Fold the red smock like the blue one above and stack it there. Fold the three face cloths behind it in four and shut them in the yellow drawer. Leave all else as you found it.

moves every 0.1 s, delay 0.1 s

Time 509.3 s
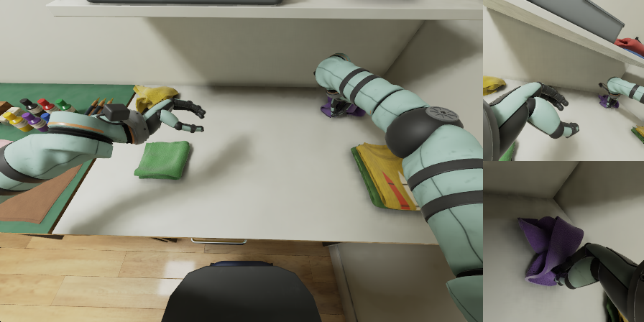C558 R590607372501600500600499506000t512535604i519541605m504531601e578553296 L475565319590544506507500400036t512485604i517437606m503436605e374563257 E500541

hold
Rm501493495
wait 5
R500501498
hold
hold
hold
R499497497500499500500
R498495495500497500500
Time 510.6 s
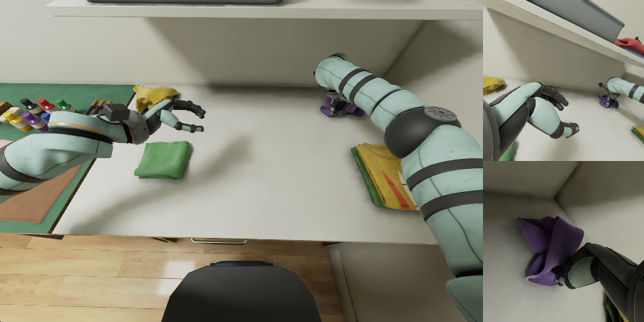C558 R590607372501600500600499506000t512535604i518541605m504531601e577553296 L475565319590544506507500400036t512485604i517437606m503436605e374563258 E500541

R498493494500495501500
R498490493500494501500
R497488492500494500500
R497488493500494500500
R497489494500494501500
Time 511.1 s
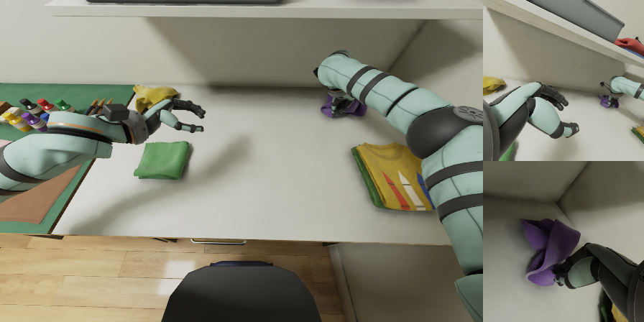C558 R588603369501600500599499515000t512535604i518541605m504531601e585550293 L475565319590544506507500400036t512485604i517437606m503436605e374563257 E500541

R497490494500494501500
R498490494500495500500
R499492495500496500500
R499495497
hold
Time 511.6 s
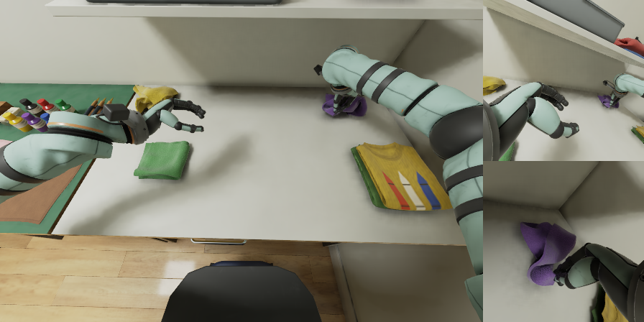C558 R587598367500600500597500526000t512535604i518541605m504531601e592548291 L475565319590544506507500400036t512485604i517437606m503436605e374563257 E500541

hold
hold
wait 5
R493496494500497500500
R487494490500494500500
R484492487500490500500
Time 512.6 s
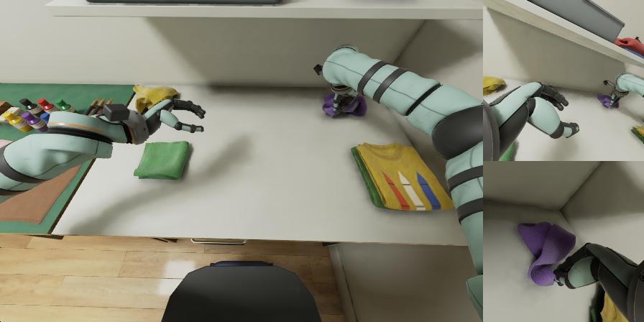C558 R585598366500600500596500528000t512535604i518541605m504531601e593547290 L475565319590544506507500400036t512485604i517437606m503436605e374563257 E500541

R481491485500487500500
R479491484499486501500
R477491484499486501500
R476491484500486500500
R477490484500486500500
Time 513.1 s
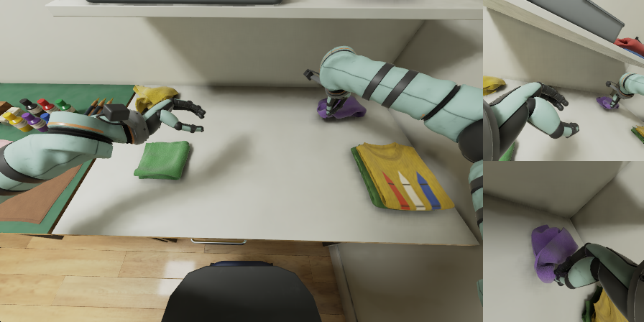C558 R574594359500600500587500549000t512535604i518541605m504531601e599545287 L475565319590544506507500400036t512485604i517437606m503436605e374563257 E500541

R477490483499486501500
R478491482499486501500
R480492482499486500500
R481493482499486500500
R482493481500487501500
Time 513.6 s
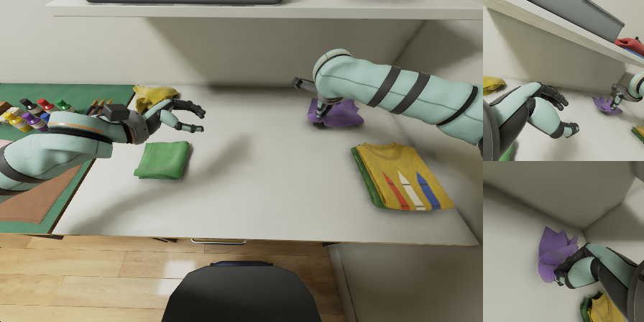C558 R562590350500600500570500571000t512535604i518541605m504531601e602543284 L475565319590544506507500400036t512485604i517437606m503436605e374563257 E500541

R483493480500486501500
R483494480499486500500
R483494480499486500500
R483493480500486500500
R484492481500486500500
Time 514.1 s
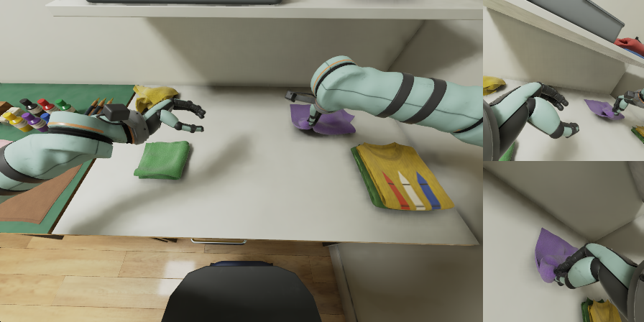C558 R552587339500600500549500587000t512535604i518541605m504531601e606541282 L475565319590544506507500400036t512485604i517437606m503436605e374563257 E500541

R486489482500487500500
R487485483500487500500
R489480486501487500500
R491476488502488500500
R492473489502489500500
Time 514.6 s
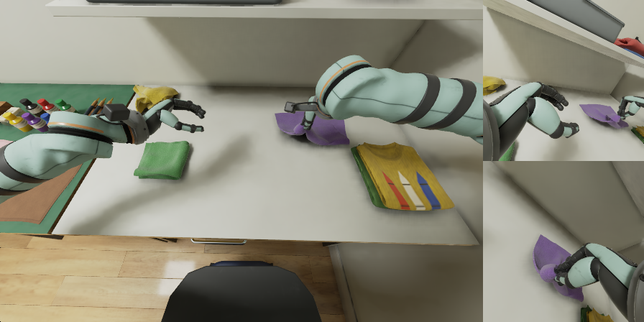C558 R544579330501600502523498597000t512535604i518541605m504531601e608538279 L475565319590544506507500400036t512485604i517437606m503436605e374563257 E500541

R492470490502489500500
R493469490502489500500
R493470491502489500500
R493470491503489499500
R494470491503489499500
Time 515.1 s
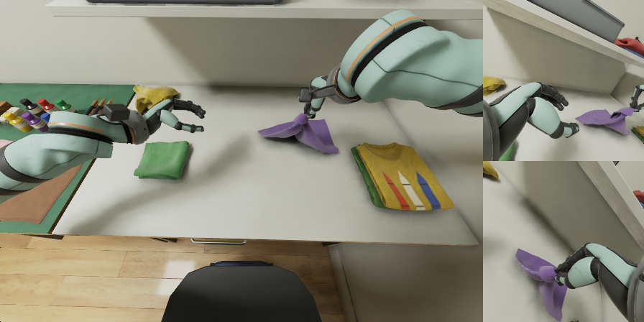C558 R539563325501600507502493600000t512535604i518541605m504531601e610531276 L475565319590544506507500400036t512485604i517437606m503436605e374563257 E500541

R495470492503491500500
R496469494504492500500
R497469496504493499500
R497468496505495499500
R497468497505495499500
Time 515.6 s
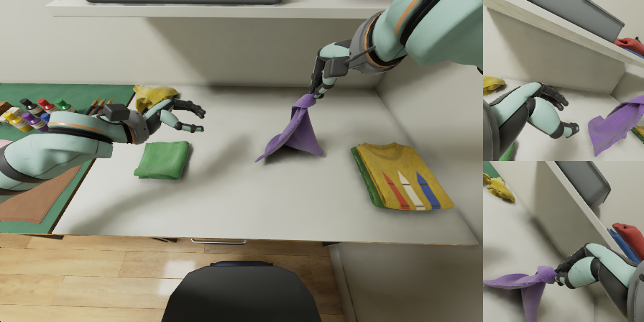C558 R537549323501599513487487598000t512535604i518541605m504531601e610526275 L475565319590544506507500400036t512485604i517437606m503436605e374563257 E500541

R497468497505495499500
R498468497505495499500
R498468497505495499500
R498470497505495499500
R499472497505495499500
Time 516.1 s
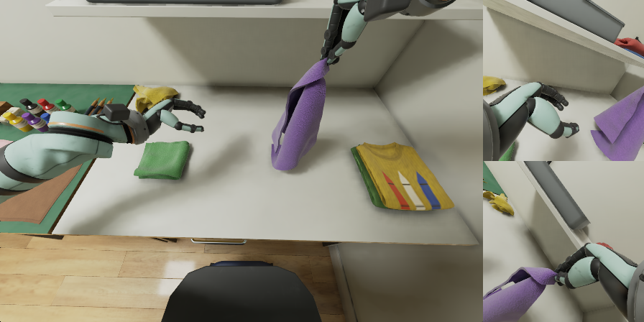C558 R535530322501597523477477595000t512535604i518541605m504531601e608518274 L475565319590544506507500400036t512485604i517437606m503436605e374563257 E500541

R499476497504496499500
R499480498503497500500
R499488498
R500495499501500500500
R500498499501500500500
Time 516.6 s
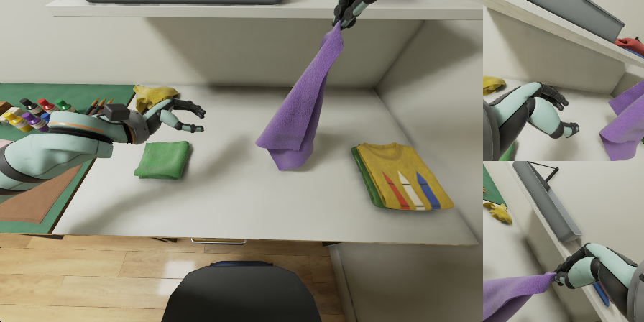C558 R535520321500596528471473592000t512535604i518541605m504531601e607516273 L475565319590544506507500400036t512485604i517437606m503436605e374563257 E500541

hold
hold
hold
hold
hold
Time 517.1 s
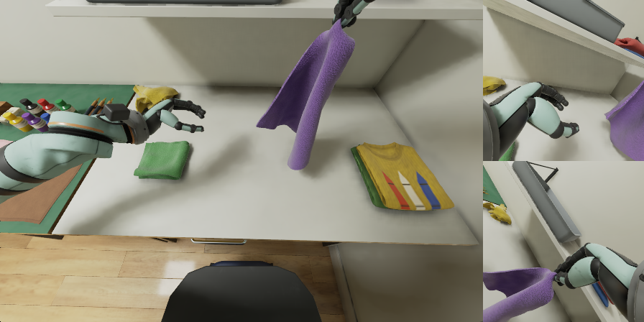C558 R534520321500596529472472592000t512535604i518541605m504531601e607516273 L475565319590544506507500400036t512485604i517437606m503436605e374563257 E500541

hold
hold
hold
hold
hold
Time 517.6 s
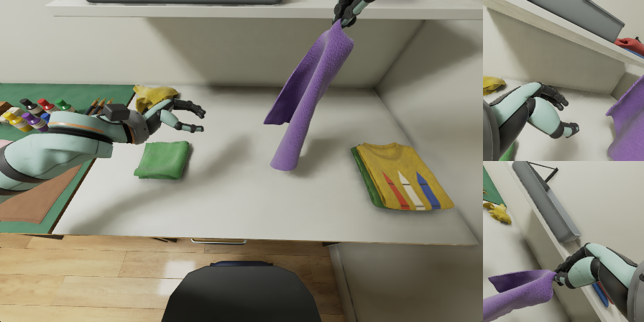C558 R534520321500596529472472592000t512535604i518541605m504531601e607516273 L475565319590544506507500400036t512485604i517437606m503436605e374563257 E500541

hold
hold
hold
hold
hold
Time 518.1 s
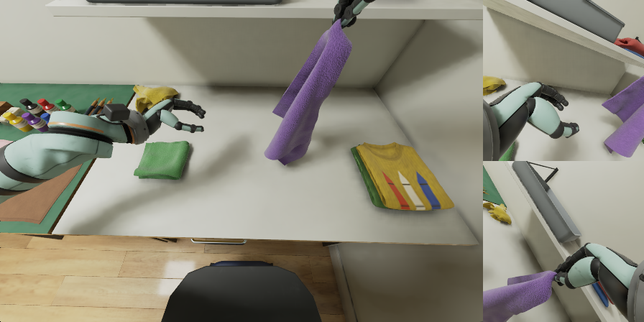C558 R534520321500596529472472592000t512535604i518541605m504531601e607516273 L475565319590544506507500400036t512485604i517437606m503436605e374563257 E500541

hold
hold
hold
hold
hold
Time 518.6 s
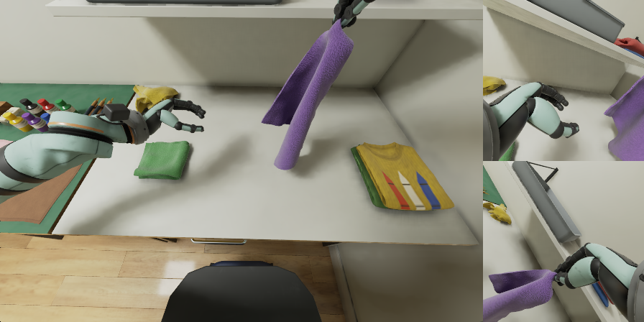C558 R534520321500596529472472592000t512535604i518541605m504531601e607516273 L475565319590544506507500400036t512485604i517437606m503436605e374563257 E500541

hold
hold
hold
hold
hold
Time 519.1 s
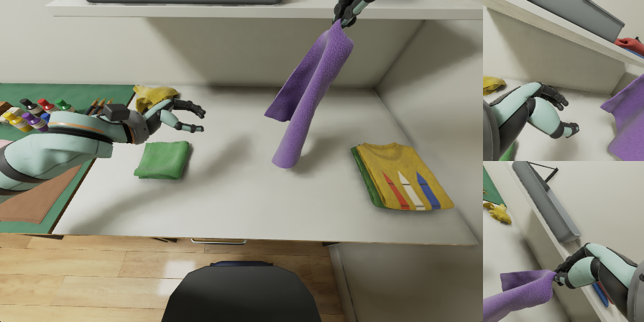C558 R534520321500596529472472592000t512535604i518541605m504531601e607516273 L475565319590544506507500400036t512485604i517437606m503436605e374563257 E500541

hold
hold
hold
hold
hold
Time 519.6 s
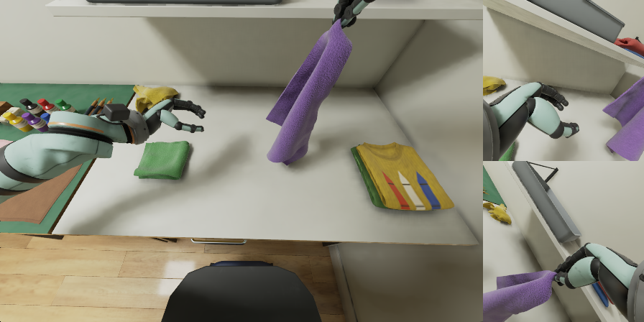C558 R534520321500596529472472592000t512535604i518541605m504531601e607516273 L475565319590544506507500400036t512485604i517437606m503436605e374563257 E500541

hold
hold
hold
hold
hold
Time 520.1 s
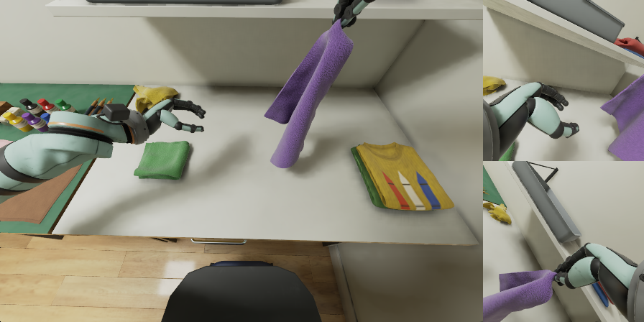C558 R534520321500596529472472592000t512535604i518541605m504531601e607516273 L475565319590544506507500400036t512485604i517437606m503436605e374563257 E500541

hold
hold
hold
hold
hold
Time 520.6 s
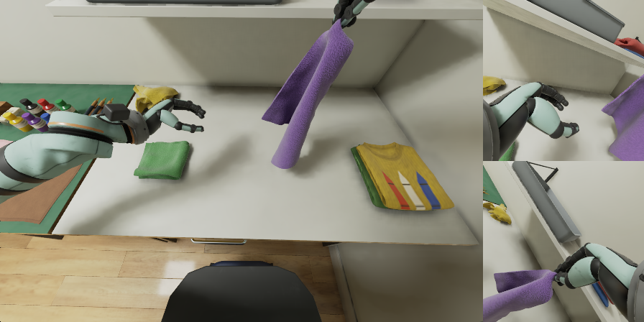C558 R534520321500596529472472592000t512535604i518541605m504531601e607516273 L475565319590544506507500400036t512485604i517437606m503436605e374563257 E500541

hold
hold
hold
hold
hold
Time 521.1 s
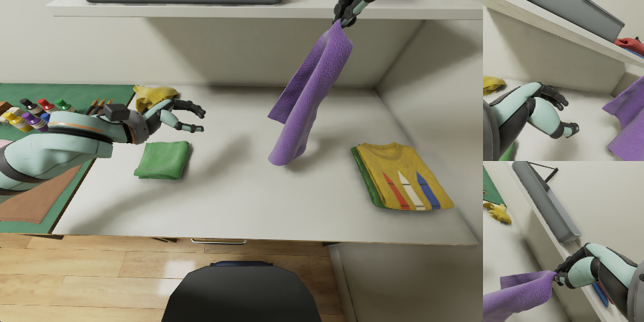C558 R534520321500596529472472592000t512535604i518541605m504531601e607516273 L475565319590544506507500400036t512485604i517437606m503436605e374563257 E500541

hold
hold
hold
hold
hold
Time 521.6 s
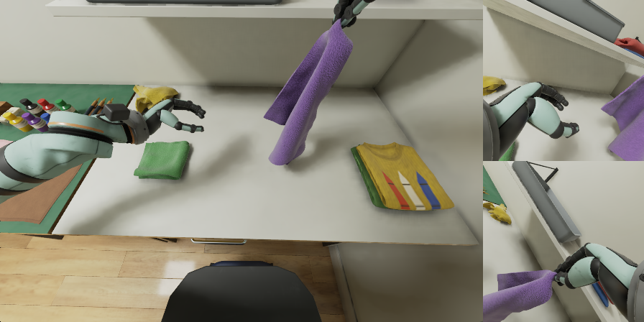C558 R534520321500596529472472592000t512535604i518541605m504531601e607516273 L475565319590544506507500400036t512485604i517437606m503436605e374563257 E500541

hold
hold
hold
hold
L507497502500501501500
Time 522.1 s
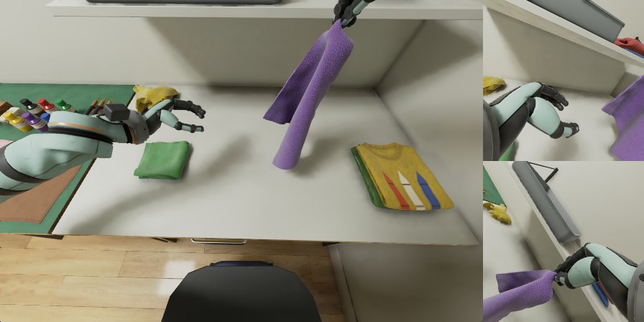C558 R534520321500596529472472592000t512535604i519541605m504531601e607516273 L475565319590544506507500400036t512485604i517437606m503436605e374563257 E500541

L514496506500502503500
R501499499 L519495509500503504500
L522494510500504505500
L523494511500504506500
L524493511501504506500
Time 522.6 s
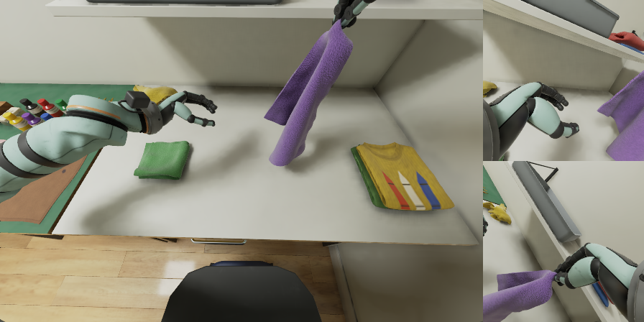C558 R535520321501596529472472592000t512535604i519541605m504531601e607516273 L483564323587549502502500400036t512485604i517437606m503436605e381563267 E500541

L525494511501504505500
L525495510500504505500
L525498508500503504500
L525501506500502503500
L524503504
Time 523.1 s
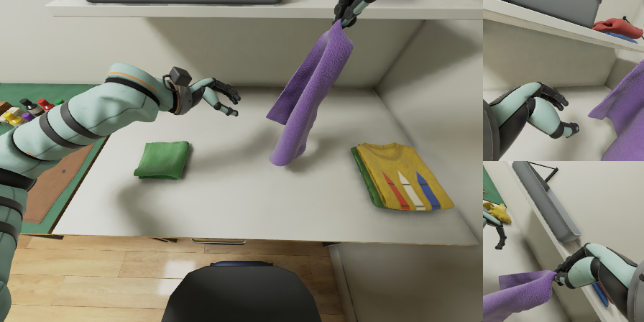C558 R535520321501596529472472592000t512535604i519541605m504531601e607516273 L496563329582557495494500400036t512485604i517437606m503436605e393561281 E500541

L522505503
L519506501
L515505500
L508502500
hold
